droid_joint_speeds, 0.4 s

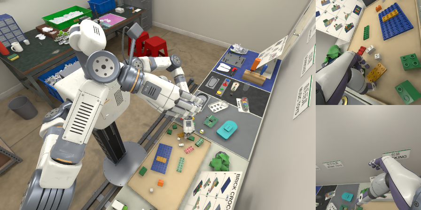R joints 112 29 -53 105 -105 88 -71, 485 6 725, 21 76 -62, 97 -24 4, 96, tips 15 -12 123, 21 106 124, 4 106 125, -13 107 122, -28 104 102. L joints 32 68 -70 100 84 -26 -33, 432 291 20, 0 0 -100, -60 80 0, 28, tips 15 -17 124, 15 -76 125, 7 -43 74, -9 -40 66, -21 -38 59. Torso joints 804. Base. Camera 610 -297 1052, -37 53 -77, 82 57 0

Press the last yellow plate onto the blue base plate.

[0.00, 0.00, 0.00, 0.00, 0.00, 0.00, 0.00, 0.00, 0.000, 0.000, 0.000, 0.000, 0.000, 0.000, 0.000, 0.000, 0.000, 0.000, 0.000, 0.000, 0.000, 0.000, 0.000, 0.01, 0.03, 0.01, 0.04, -0.01, -0.02, 0.03, 0.71, -0.001, -0.001, 0.000, 0.000, 0.000, 0.000, 0.000, 0.000, 0.000, 0.000, 0.000, 0.000, 0.000, 0.000, 0.000, 0.000, 0.000, 0.000, 0.000]
